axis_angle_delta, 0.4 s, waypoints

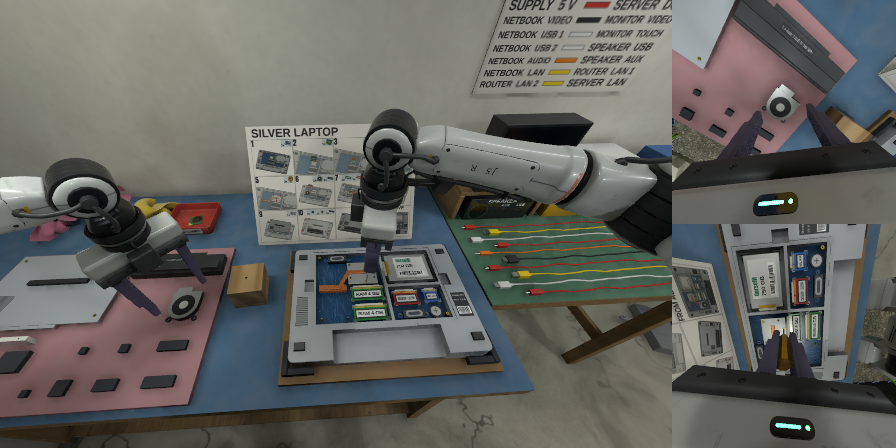R 447 -71 931, 0 0 -100, -99 17 0, 17. L 404 318 889, 0 0 -100, 75 -67 0, 82. Base. Head 0 45. Camera 151 0 1335, 71 0 -71, 0 -100 0

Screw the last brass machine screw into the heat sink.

right position: 0.1 0.0 -0.8; rotation: 0.00 0.00 1.00 28.3; gripper: 0.0
left position: 0.0 0.0 0.0
base: 0.0 0.0 0.0
